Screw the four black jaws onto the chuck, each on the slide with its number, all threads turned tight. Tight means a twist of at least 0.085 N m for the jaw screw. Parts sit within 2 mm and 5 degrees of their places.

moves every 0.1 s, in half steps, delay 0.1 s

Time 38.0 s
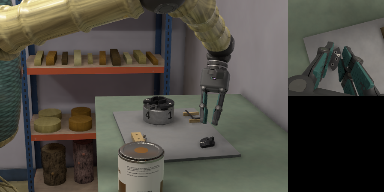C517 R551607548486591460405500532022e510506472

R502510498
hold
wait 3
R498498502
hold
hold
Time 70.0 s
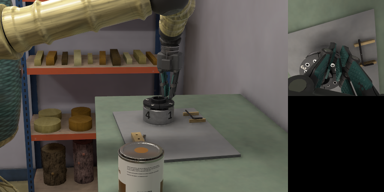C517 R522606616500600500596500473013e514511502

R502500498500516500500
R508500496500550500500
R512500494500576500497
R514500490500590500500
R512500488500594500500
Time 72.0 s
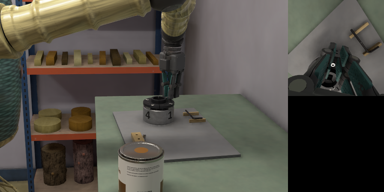C517 R523606615500600500578500437012e513508502

R486502504500432500500
R492500500500464500495
R500498500500502500500
R506498498500536500500
R512498496500566500500
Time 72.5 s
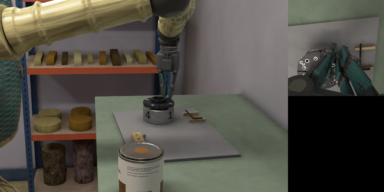C517 R521606616500600500598500481009e514511502

R514498494500584500497
R514498490500592500500
R512498488500594500500
R508498486500592498500
R506498484500590498500e488466498
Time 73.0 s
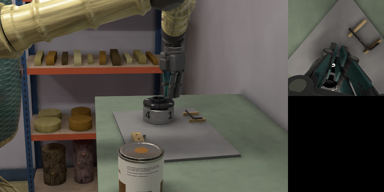C517 R524606614500600500558500419009e512507501

R504498484500586500500e488468500
R500498486500574500500e490472500
R500498490500554500500
R498498496500526500504
R500498502498488500500
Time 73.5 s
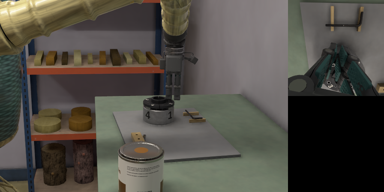C517 R525606610500600500491501400009e510499501

R500498510498452500500
R498498516500420500500
R494498518500400500500
R490498520500392500500
R486498518500392500500
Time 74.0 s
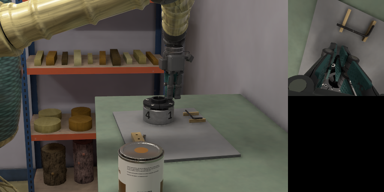C517 R525606613500600500540500408013e512505501

R484502514500394500500
R484500510500400500500
R486500506500422500500
R490500502500448500500
R494500500500472500500
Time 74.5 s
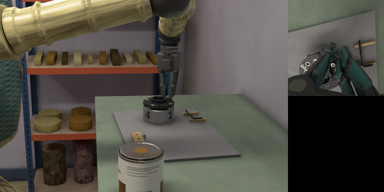C517 R521605616500600500597500475013e514512501

hold
hold
hold
hold
R502500500500518500494
R506500500500538500500e496486506
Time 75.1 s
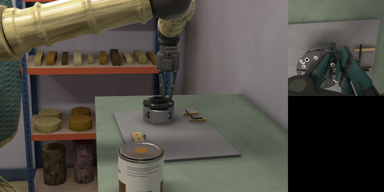C517 R521605616500600500599500488013e514513501

R510500498500562500500
R514498494500582500500
R514498490500592500500
R512498488500592500497
R510498486500592500500
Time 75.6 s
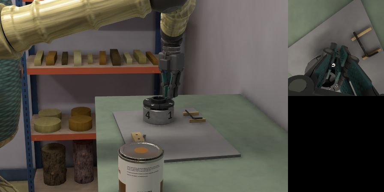C517 R524606615500600500574500433009e513508501

R506498484500592500500
R504498484498586500500e488466502
R502498486498578500500
R500498490500558500500
R498498494500532500504
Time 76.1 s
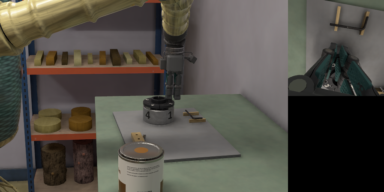C517 R525606611500600500502500400009e511501501

R500498502498494500500
R500498508498460500500
R498500514500426500500
R496500518500404500500
R492500518500394500500
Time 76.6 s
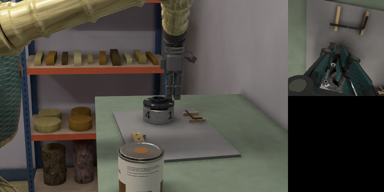C517 R525605612500600500518500402013e511503501

R488500518500392500500
R484500516500394500500e506520506
R482500512500396498500e504514506
R484500506500416498500e506520500
R488500504500442500494e504514498
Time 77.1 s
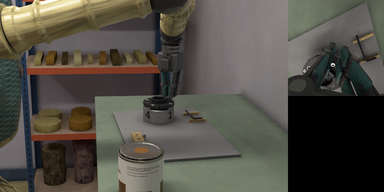C517 R522605616500600500592500460013e513510502

R498500500500480500500e502506500
R504500500500516500500
R508500498500550500500
R512500494500576500500
R514500492500590500500
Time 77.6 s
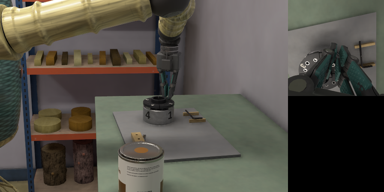C517 R522605616500600500594500467009e514511501

R512500488500592500500
R510500486500592500500
R508500484500592500500e490470500
R504500484500588500500e488466500
R502500484498584500500
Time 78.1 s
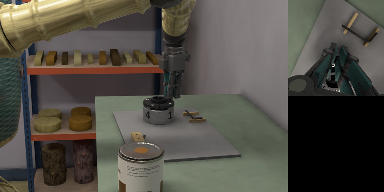C517 R525606613500600501538501407009e512505501

R500500488498566500500
R498500492498544500505
R498500498500510500504
R500500506500474500500
R500500514498438500500
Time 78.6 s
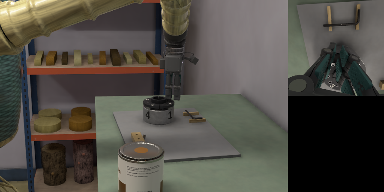C517 R525606610500600500489500401013e510500500

R498500518498410500500
R492500520500396500500
R490500518500394498500
R486498514500394500500
R484498512500396500500e506520502
